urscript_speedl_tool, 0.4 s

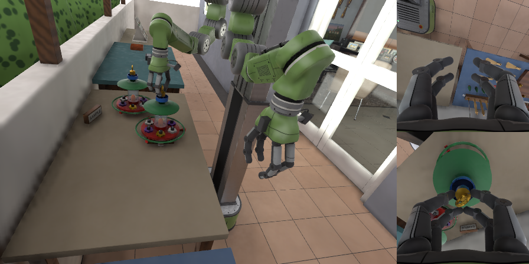R -121 380 874, -1 100 0, -34 0 -94, 26, tips 17 -21 145, 18 21 145, -18 8 141, -18 -8 141. L 199 327 394, 0 100 0, 39 0 -92, 36, tips 18 26 147, 18 -26 147, -18 -26 147, -18 26 147. Base. Camera 611, 7 54 84, 99 -13 0

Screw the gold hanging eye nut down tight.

speedl(in_tool([-0.002, -0.001, -0.073, 0.00, 0.00, 0.00]), a=5) # right
rq_move(163) # right
set_thumb([0.003, -0.027, 0.003]) # right
set_index([0.000, 0.023, 0.003]) # right
set_middle([0.000, 0.056, 0.013]) # right
set_ring([0.000, -0.056, 0.013]) # right
speedl(in_tool([0.000, 0.000, 0.000, 0.00, 0.00, 0.00]), a=5) # left
rq_move(182) # left
set_thumb([0.000, 0.000, 0.000]) # left
set_index([0.000, 0.000, 0.000]) # left
set_middle([0.000, 0.000, 0.000]) # left
set_ring([0.000, 0.000, 0.000]) # left
set_base([0.000, 0.000, 0.000])
